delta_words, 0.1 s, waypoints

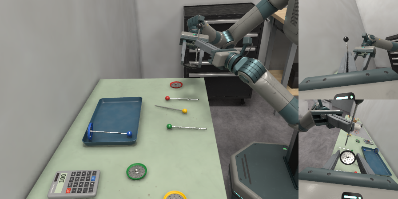R 156 423 989, -22 42 -88, -97 -18 15, 67. L 183 329 961, -54 -15 83, 80 20 56, 4. Camera 609, -4 52 85, 100 7 0

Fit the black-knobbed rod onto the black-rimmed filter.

R right 0 tipaway 1 tipleft 1 close 10 L left 2 down 3 away 32 tipaway 4 cw 1 tipleft 5 close 3
